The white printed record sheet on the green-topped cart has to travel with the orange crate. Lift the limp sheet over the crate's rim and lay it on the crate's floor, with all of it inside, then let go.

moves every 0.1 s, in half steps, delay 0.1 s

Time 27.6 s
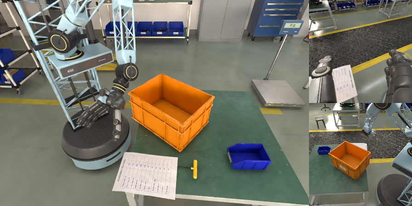C540 R440636370461556427413503549152t500408676i530590678m500590678r470590678e456502485

hold
Ri500503499r500503499
Ri500513494r500513494
Ri500520490r500520490
Ri500528482r500528482
Ri500522485r500522485
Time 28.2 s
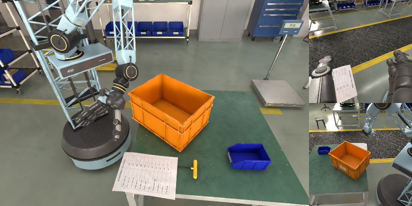C540 R440636370461556427413503549152t500408676i530609669m500590678r470609669e456502485

Ri500515489r500515489
Ri500507494r500507494
hold
Ri500501499r500501499
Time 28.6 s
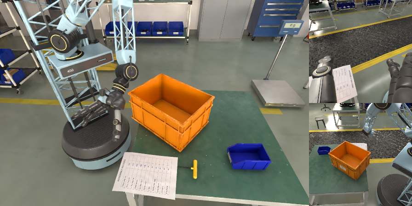C540 R440636370461556427413503549152t500407676i530622660m500590678r470622660e456502485

R500502500500502498500t500504500m500497500
R498506500501504494500t500507500m500493500
R496512501502508486500t500510500m500490500
R494520499505510475500t500511500m500490500
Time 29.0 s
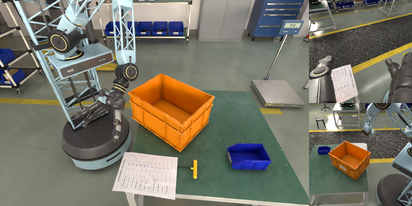C540 R440637370461558428415507552146t500414676i530623659m500583679r470623659e455502484

R494526501506514469500t500510499m500490499
R492530499507518465500t500508499m500489499
R492532499509520464500t500506499m500489499
R492532499509518464500t500506500m500490500
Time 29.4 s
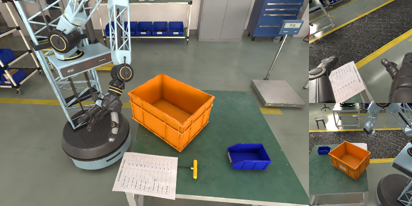C540 R439643370468569435425523562122t500425676i530623659m500569678r470623659e452500479

R492530501509518464500t500507500m500490500
R492530501509520464500t500508500m500489500
R492530499511522464500t500508500m500488500
R492530499512520466500t500509500m500488500
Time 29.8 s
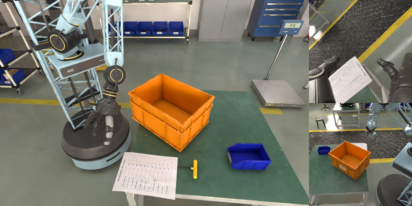C540 R437650370477579444442536574101t500432676i530623659m500557678r470623659e449498473

R492528499512520466500t500509500m500488500
R494528499512522466500t500509500m500488500
R494530499514522466500t500509500m500488500
R494530499514522468500t500509500m500489500
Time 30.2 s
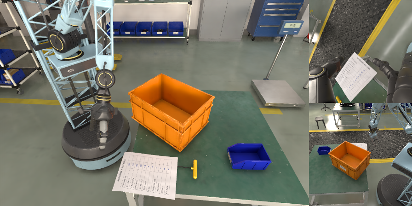C540 R437656370489587453464541584078t500441676i530623659m500543678r470623659e442497463

R494528501514522470500t500509500m500495500
R494526499514520472500t500509500m500496500
R494524499514518472500t500510500
R494522499515518474500t500511500
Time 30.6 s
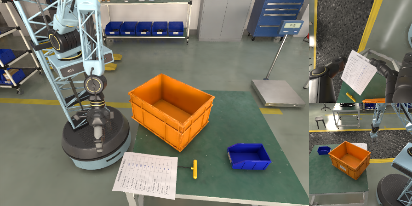C540 R436661370501592461485538591062t500451676i530623659m500536678r470623659e430495449

R496520501515518476500t500502500m500497500e422494430
R496520499513518476500t500501500m500500501e425498435
R498522500515518476500t500502500e423504434
R494522497517520474500t500505500m500501500e418506432
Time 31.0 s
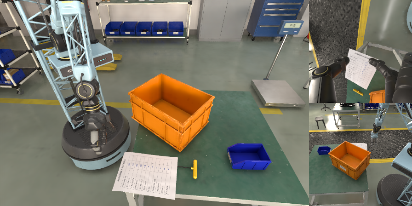C540 R436666370511594469503531595057t500456676i530623659m500536679r470623659e417494437

R496520499517520474500e421510436
R494524499519522473500t500502499m500498499e436516442
R496526501519522473500t500510498i500499500m500484496r500499500e445520447
R496526501521522473500t500501500i500502498m500501500r500502498e447524449
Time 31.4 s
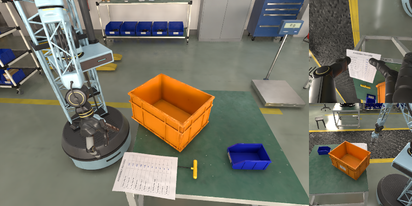C540 R435670370523595478522517596048t500461675i530622659m500532677r470622659e404497426

R494524499521522473500t500501501i500504497m500503501r500504497e449526450
R494524497523522473500i500505496r500505496e455530451
R496524497523524473500
R496524497523524473500
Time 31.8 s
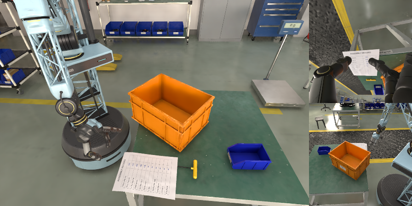C540 R435675370538592487539497592050t500462676i530624657m500535678r470624657e395503416

R496524497523522473500m500501500
R496522497523522473500
R496522497523522473500
R496522497523522473500
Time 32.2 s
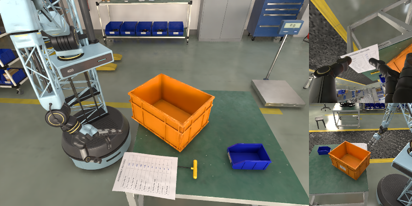C540 R434679369552585494551475582051t500462676i530625657m500535678r470625657e388510408

R495522495523522473500
R495522495523522475500
R496522499523522475500
R496520497523522473500
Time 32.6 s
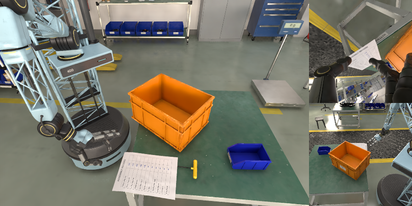C540 R434683369566575497556453568051t500462676i530625657m500536678r470625657e379519399

R496520497525522473500
R496520497525522475500
R497522496525522475500
R496522499523522473500
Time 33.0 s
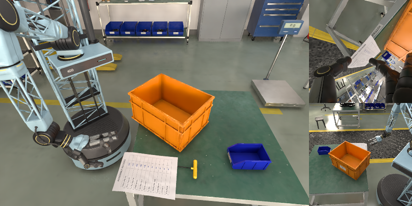C540 R434687368578563498556433549051t500462676i530625657m500536678r470625657e370531392

R496520497523522473500
R496520497525522475500e442566473
R498520498525520475500
R498520498525520473500
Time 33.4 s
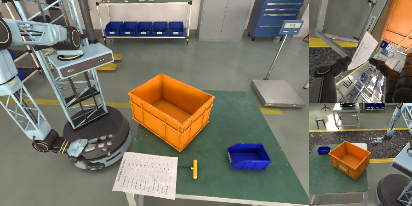C540 R433691367587548495548417527051t500462676i530625657m500536678r470625657e360544387

R497520496523520473500
R496522499525522475500
R496520499523520475500
R498518498521518477500
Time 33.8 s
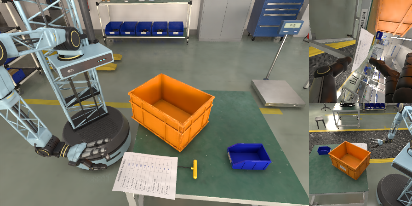C540 R433695366594533489534406506051t500462676i530625657m500536678r470625657e350557383

R500512500516514484500
R500508500511510489500
hold
hold
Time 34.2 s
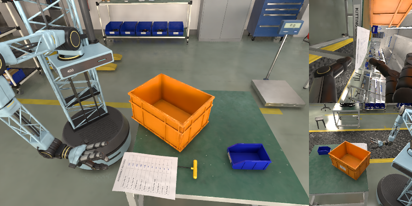C540 R433696366595526485526403496051t500462676i530625657m500536678r470625657e346565383

hold
hold
R506508497t500504500m500497500
R514516496t500506500m500495500
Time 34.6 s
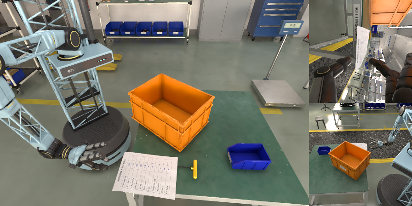C540 R433697366595526485526403496050t500462676i530625657m500535678r470625657e346565382

R527526494m500495500
R539532491t500506500m500495500
R553532489t500506500m500495500
R561524486t500506500m500495500
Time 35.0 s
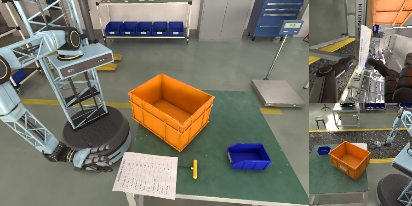C540 R440703364595526485525403496037t500469676i530625657m500529678r470625657e351572381

R563514486t500506500m500495500
R559508490t500506500m500495500
R545504492t500506500m500495500
R530500496500500500500t500506500m500495500
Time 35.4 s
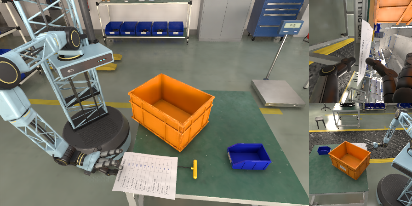C540 R452705362595526485525403496025t500476676i530625657m500523678r470625657e358575380

R514498496t500506500m500495500
R504496499t500506500m500495500
R500494500t500506500m500495500
R500492500t500506500m500495500
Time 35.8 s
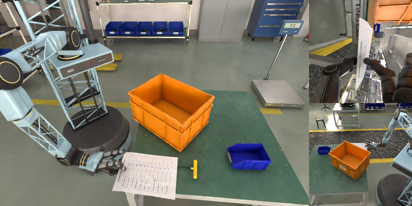C540 R454704362595526485525403496012t500482676i530625657m500518678r470625657e359575380

R500492500t500506500m500495500e492494501
R500494500t500506500m500495500
R498494500t500506500m500495500
R500494500t500506500m500495500
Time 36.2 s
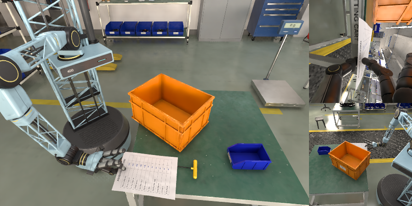C540 R454703361595526485526403496000t500488676i530625657m500512678r470625657e358573380

Rt500506500m500494500
R500498500t500506499m500493499
Rt500504498m500496498
Rt500508497i500498502m500490496r500498502
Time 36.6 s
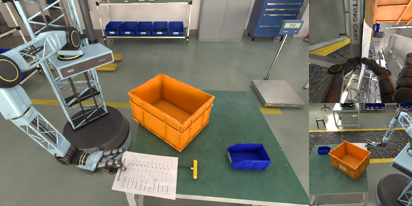C540 R454703362595526485525403496000t500490678i530625657m500512680r470625657e358573380

Rt500509496i500494505r500494505
Ri500493506m500489496r500493506
Ri500493506r500493506
Ri500492506r500492506
R500492500500500502500i500494504r500494504
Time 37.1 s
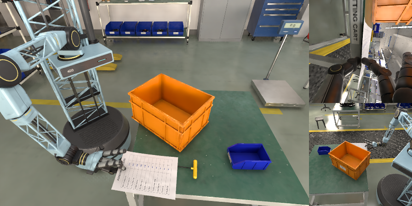C540 R454703361595526485525403496000t500490677i530618663m500512679r470618663e358573380

R500480500501500506500i500497502r500497502
R498458500501500510500i500496502r500496502e495438509
R496436503502500518500i500495503r500495503e490406517
R502416500503500522500e508376527
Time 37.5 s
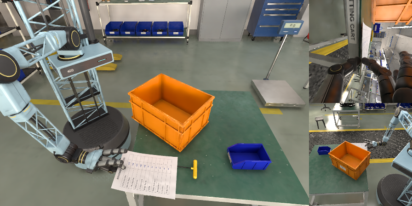C540 R454697361594530485530405495000t500490677i530611668m500512679r470611668e357562382

R518410496505498524500i500496503r500496503
R537408491505498526500i500497502r500497502
R551406487503500526500
R565406485503500526500
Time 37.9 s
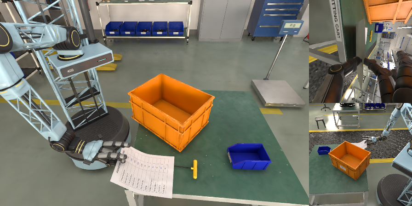C540 R458679360588546486546411492000t500490677i530606671m500512679r470606671e367535390

R573410484503500524500
R576412482503500524500
R579414484503504524500
R579414484503508524500
